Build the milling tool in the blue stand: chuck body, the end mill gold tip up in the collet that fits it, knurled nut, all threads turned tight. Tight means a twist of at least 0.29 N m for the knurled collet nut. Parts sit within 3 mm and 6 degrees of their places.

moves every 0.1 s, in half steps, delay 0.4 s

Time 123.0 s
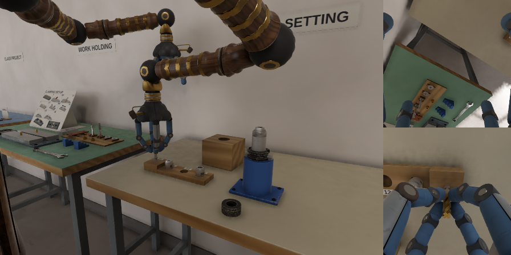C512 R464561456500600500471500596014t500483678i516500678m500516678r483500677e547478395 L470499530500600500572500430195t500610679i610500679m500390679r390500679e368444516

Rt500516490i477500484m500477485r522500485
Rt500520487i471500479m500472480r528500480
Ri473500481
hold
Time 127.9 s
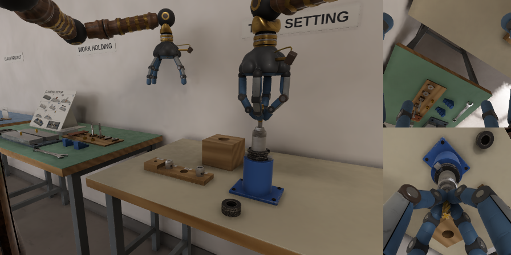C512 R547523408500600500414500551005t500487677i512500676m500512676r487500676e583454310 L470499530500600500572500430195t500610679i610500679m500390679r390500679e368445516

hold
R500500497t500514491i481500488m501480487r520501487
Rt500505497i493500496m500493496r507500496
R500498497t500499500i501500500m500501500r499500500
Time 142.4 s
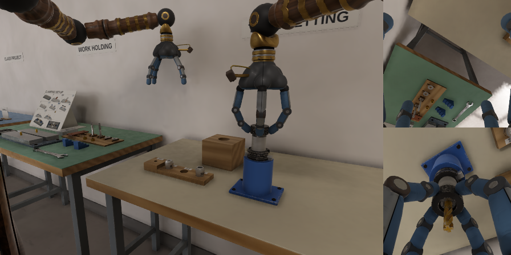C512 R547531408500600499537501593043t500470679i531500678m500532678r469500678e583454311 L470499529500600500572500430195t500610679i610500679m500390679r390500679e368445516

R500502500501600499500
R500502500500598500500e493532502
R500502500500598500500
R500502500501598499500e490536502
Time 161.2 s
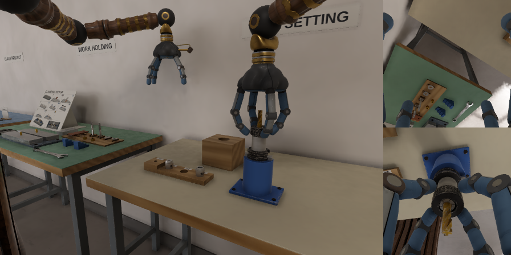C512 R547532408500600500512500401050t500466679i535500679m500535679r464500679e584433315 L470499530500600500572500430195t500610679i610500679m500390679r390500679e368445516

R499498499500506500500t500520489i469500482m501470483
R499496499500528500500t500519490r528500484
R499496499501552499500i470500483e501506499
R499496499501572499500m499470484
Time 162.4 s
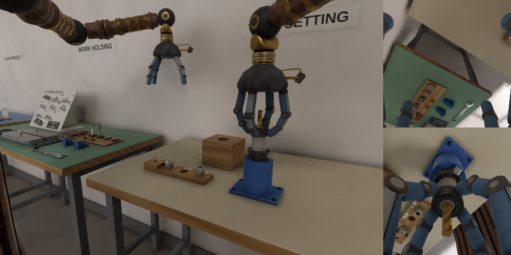C512 R547533408500600500430500429043t500469677i532500678m501532677r469500677e584436314 L471499530500600500572500430195t500610679i610500679m500390679r390500679e368445516

R499496499501594499500e500518497
R499496499500594500500
R499496499500592500500e499518504
R497496500500592500500
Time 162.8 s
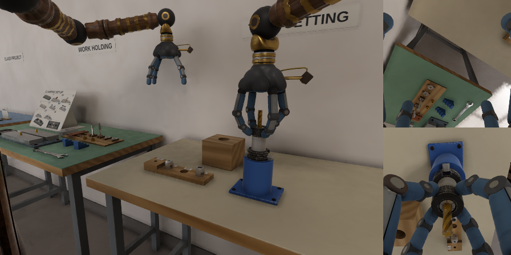C512 R547533408500600500400500492043t500469677i532500678m500532677r469500677e584440313 L470499530500600500572500430195t500610679i610500679m500390679r390500679e368445516

R497496500500594500500e499520504
R499496499500594500500
R499496499500594500500
R499496499500596500500e497522503
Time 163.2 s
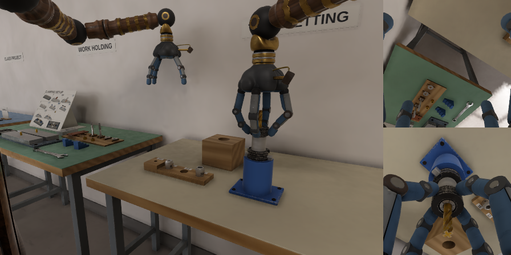C512 R547533408500600500419500559043t500469677i532500678m500532677r469500677e584445312 L470499530500600500572500430195t500610679i610500679m500390679r390500679e368445516

R500496500501598499500
R499496499501598499500
R499496499500598500500e496526504
R500496500500598500500
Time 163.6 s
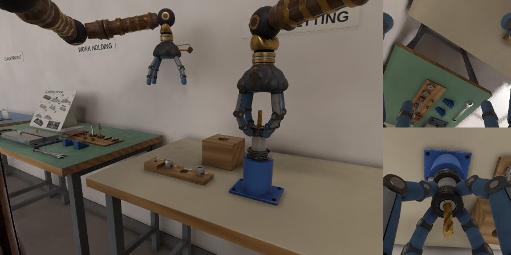C512 R547533408500600500469500595043t500469677i531500678m500531677r469500677e583450311 L470499530500600500572500430195t500610679i610500679m500390679r390500679e368445516

R500496500500598500500e496526502
R499496499501598499500
R499496499501598499500e494528500
R499496499500598500500
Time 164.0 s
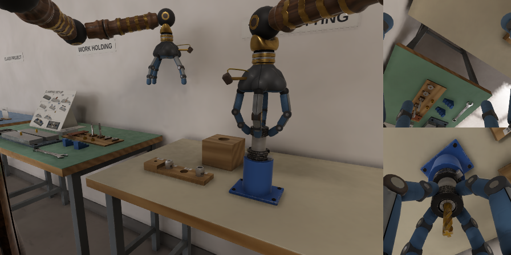C512 R547533408500600500549500587043t500469677i531500678m500531677r469499677e583455311 L470499529500600500572500430195t500610679i610500679m500390679r390500679e368445516

R500496500500598500500
R500496500500598500500e493530505
R499496499500598500500
R499496499501596499500t500516492i476501488m500476488r523499488
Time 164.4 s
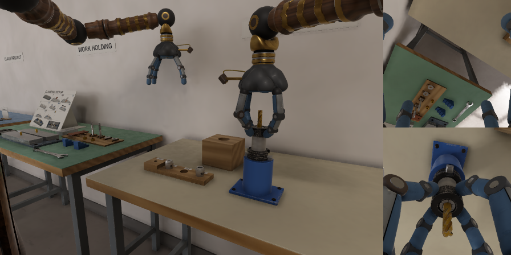C512 R547533408500600500595500530043t500469677i531500678m500531677r469499677e581461310 L470499529500600500572500430195t500610679i610500679m500390679r390500679e368445516

R499496499501580499500t500506497i490501496m500491496r509500496e492526506
R499496499500558500500t500499500i501500500m500501500r499500500
R499496499500514500500t500499500i501500500
R499496499500468500500t500498500i502500500m500501500r499500500
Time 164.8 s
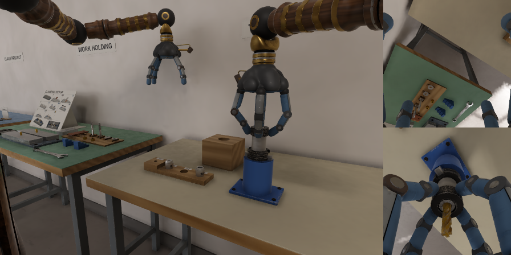C512 R547533408499600500594500467043t500469677i531500678m500531677r469499677e580469310 L470499530500600500572500430195t500610679i610500679m500390679r390500679e368445516

R499498499500434500500t500498500i502500500m500501500r499500500e509472508
R499498499500412500500t500497499i503500499m501503499r497500499
R499500499500404500500e512464505
R499500499500404500500t500499500i502500500
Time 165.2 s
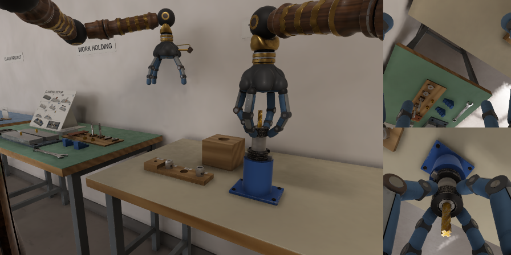C512 R547533408500600500576500435048t500467678i533500678m499534678r466499678e578473309 L470499530500600500572500430195t500610679i610500679m500390679r390500679e368445516

R500498497500404500500t500499501i502500501e509464505
R500498497500402500500t500498501i503500501m500502501r498501501
R500498497501402501500
R497498497501404501500t500498501m500502502e504476504
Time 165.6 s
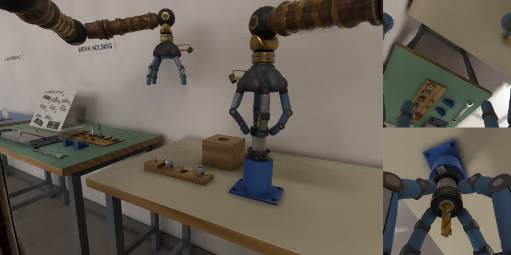C512 R547533409500600500600500495053t500464677i536500677m500536677r464499677e580466310 L470499530500600500572500430195t500610679i610500679m500390679r390500679e368445516

R499498499500404500500t500498501m500502501r498500501
R500498497500404500500e505468513
R500498497500404500500i501500500
R500498497500404500500
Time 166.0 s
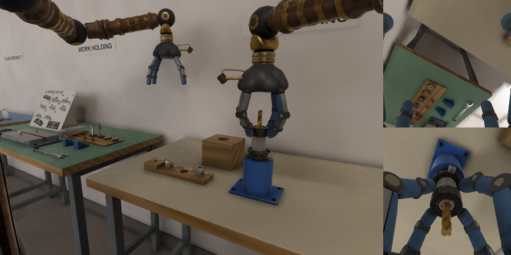C512 R547533409500600500577500563057t500462678i539500678m500538678r462500678e582460310 L470499530500600500572500430195t500610679i610500679m500390679r390500679e368445516

R499500499500404500500e503476511
R499498499500404500500
R499498499500402500500
R500498497500402500500e503476506
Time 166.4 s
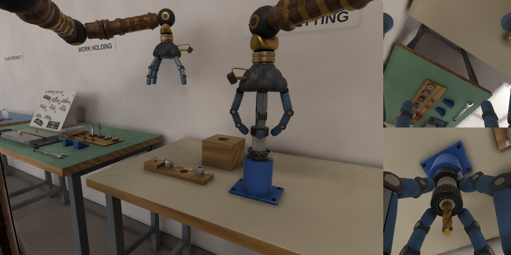C512 R547533408500600500515500599060t500460679i539500678m500540679r461500679e583453311 L470499530500600500572500430195t500610679i610500679m500390679r390500679e368445516

R499498499500404500500
R499498499500404500500
R499500499500404500500e502482510
R499500499500404500500
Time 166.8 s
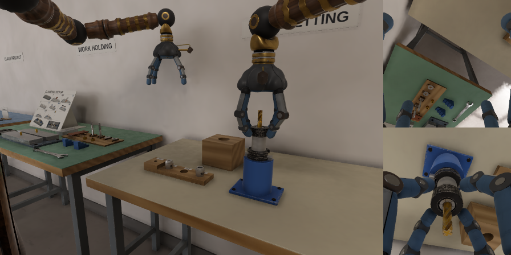C512 R547533408500600500445500583060t500460679i540500679m500540679r460500679e584448312 L470499530500600500572500430195t500610679i610500679m500390679r390500679e368445516

R498498496500404500500e502478507
R500498497500404500500
R499498499500404500500
R500498497500404500500e500482508
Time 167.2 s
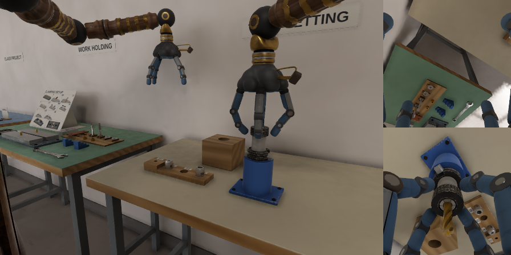C512 R547533409500600500403500525060t500460679i540500679m500540679r460500679e584443313 L470499530500600500572500430195t500610679i610500679m500390679r390500679e368445516

R500498497501402501500
R499498499501402501500e500482506
R498500496500414500500t500506500i495500500m500494500r505500500
R499498499500432500500t500511500i490500500m500489500r511500500
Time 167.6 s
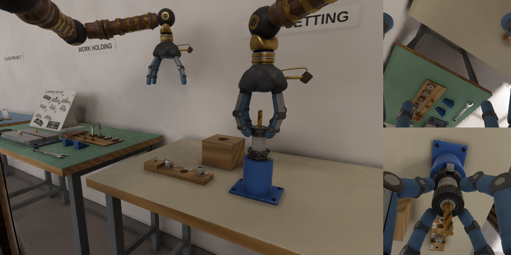C512 R547533409500600500407500462060t500460679i540500679m500540679r460500679e584439314 L470499530500600500572500430195t500610679i610500679m500390679r390500679e368445516

R499498499500456500500t500512500i489500500m500488500r512500500
R499498499501480499500t500503499i497500499m500496499r504500499
Rt500509495i486499493m501484492r513500493
Rt500517490i475499486m501473485r524500486
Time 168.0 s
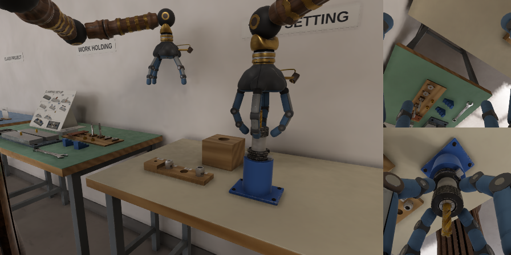C512 R547533408500600500460500408055t500463679i538500679m500537679r462500679e584435315 L470499530500600500572500430195t500610679i610500679m500390679r390500679e368445516

Rt500521489i471500484m501470483r528500484
R500498500500512500500t500521488i470500483m501469482r529500483
R499496499500534500500
R500496497500558500500m500469482e500506503
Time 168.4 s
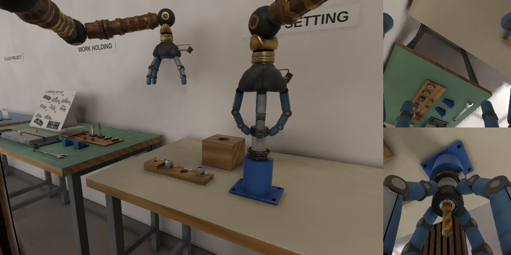C512 R547533408500600500474500403044t500468679i533500678m500532679r469500678e584434315 L470499530500600500572500430195t500610679i610500679m500390679r390500679e368445516

R500496497500578500500r528499484
R500496497500590500500
R499496499500594500500e501516496
R499496499501596499500
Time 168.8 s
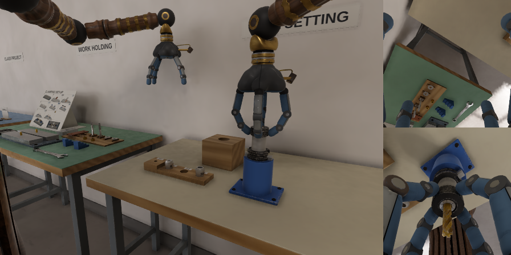C512 R547533408500600500457500410043t500469678i532499678m501532678r470501677e584435315 L470499530500600500572500430195t500610679i610500679m500390679r390500679e368445516

R499496499501596499500
R499496499500594500500e500518500
R499496499500594500500
R499496499500596500500i470502484m499469483e500520497
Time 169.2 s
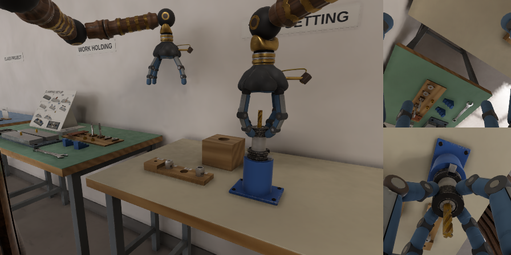C512 R547533408500600500410500456043t500469678i532499678m501532678r470500677e584438314 L470499530500600500572500430195t500610679i610500679m500390679r390500679e368445516

R499496499500596500500
R499496499501594499500e499520501
R499496499501594499500
R499496499500594500500e499520501
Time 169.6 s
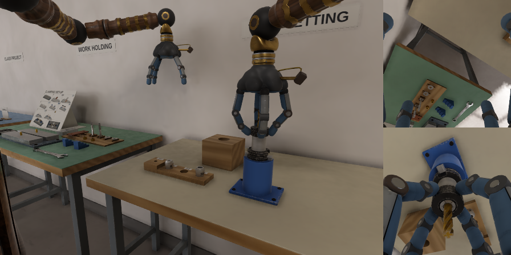C512 R547533408500600500404500526043t500469678i532499678m501531678r470500677e584442313 L470499530500600500572500430195t500610679i610500679m500390679r390500679e368445516

R497496500500594500500
R497496500501594499500r527499485
R499496499501596499500e497522500
R497496500500596500500
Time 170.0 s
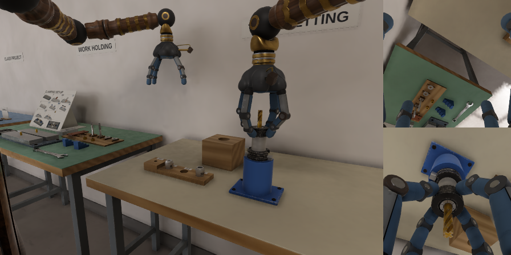C512 R548533408500600500445500583043t500469678i532499678m500531678r470500677e584447312 L470499529500600500572500430195t500610679i610500679m500390679r390500679e368445516

R497496500500594500500
R499496499501594499500e496528499
R499496499501594499500
R500496500500584500500i470506484m496470483r527496485e497518503
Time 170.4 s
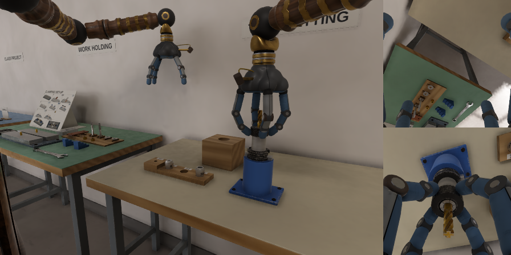C512 R547533408500600500514500599043t500469678i532499678m500531678r469500677e583452311 L471499529500600500572500430195t500610679i610500679m500390679r390500679e368445516

R499496501500566500500i471509484m493470483r527492485
R499496501501546499500
R500496500501532499500i471512484m490470483r527489485
R499496499500522500500
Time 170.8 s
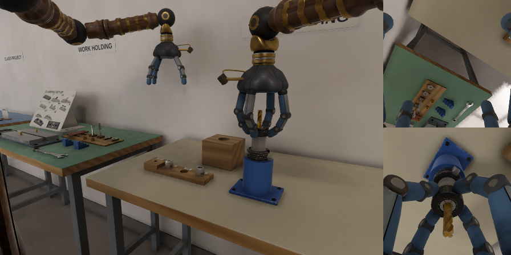C512 R547533408500600500574500567042t500469678i531495677m505531678r470504677e582458310 L470499529500600500572500430195t500610679i610500679m500390679r390500679e368445516

R499496499500518500500
R499496499500518500500i473509485m496470483r530492484
R500496497501520499500
R500496497501530499500
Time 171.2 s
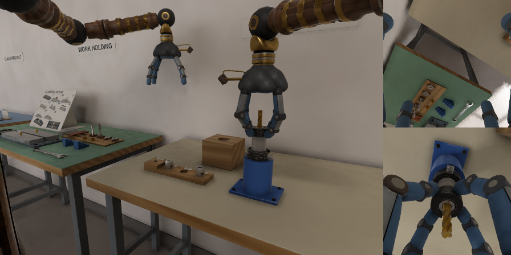C512 R547533408500600500591500541043t500469678i530498677m501531678r468501678e582461310 L470499530500600500572500430195t500610679i610500679m500390679r390500679e368445516

R500496500500544500500e499510504
R500496500500554500500
R499496499500556500500i473510484m494470482r530490483
R499496499503546500500
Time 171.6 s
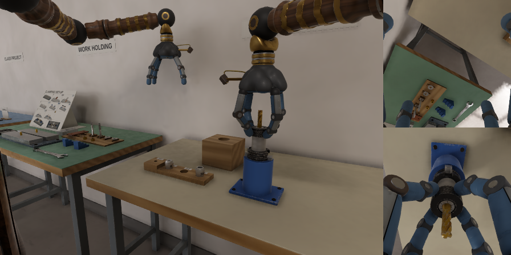C512 R547533408500600500596500529043t500469678i530498677m501531678r468501678e581462310 L470499530500600500572500430195t500610679i610500679m500390679r390500679e368445516

R499496499501532499500i473513484m490470482r529487483
R499498499500498500500
Ri473514484m487470482r529486484
R499498499500500500500
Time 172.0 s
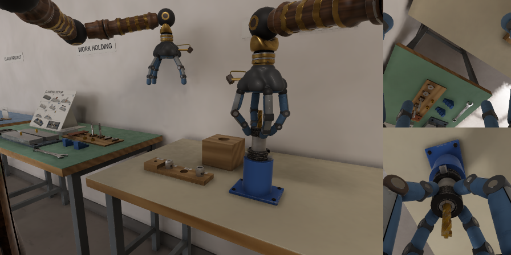C512 R547533408500600499600500493042t500469678i530497677m504531678r469503678e581466310 L470499529500600500572500430195t500610679i610500679m500390679r390500679e368445516

hold
hold
Rt500519490i475507486m495471484r529493484
R499496499t500509496i489504495m496487494r513496494
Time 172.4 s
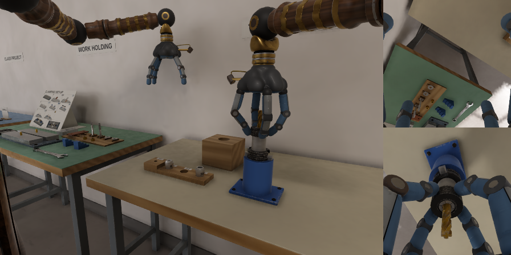C512 R547533408500600500600500494042t500469678i530499677m502531678r468501678e580467310 L470499530500600500572500430195t500610679i610500679m500390679r390500679e368445516

R499494499t500499500i500500501m499500500r500499500
R499492499t500499500i501500500m499501500r499499500
Rt500499500i501501500m499501500r499499500
R498490496t500499500i501501499m499501500r499499500
R498474496t500497499i503501499m500503499r497500499
R499454499t500489500i511501500m499511500r490499500
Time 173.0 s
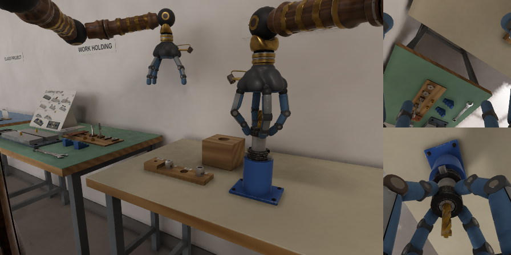C512 R547533408500600500600500493044t500468678i531498678m503532678r467502678e580467310 L470499530500600500572500430195t500610679i610500679m500390679r390500679e368445516

R499426499t500484501i518501501m498517500r485499501e512458508
R499404499t500481501i520501502m498519501r482499501e513444512
R500394497t500484500i518500501m499517500r483499500e512440514
R499398499i511500500r488500500e510440512
